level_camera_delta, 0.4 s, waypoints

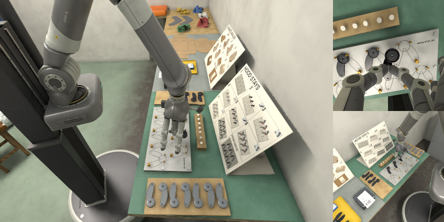R 14 596 512, -1 100 -2, -30 -2 -95, 0, tips 0 -13 176, 30 110 168, 0 11 178, -30 111 168. Base. Camera 1485, -4 68 73, 100 6 0

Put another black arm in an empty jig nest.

R502531465499518500499t500501500i500500500m500496498r500500500 B500500499
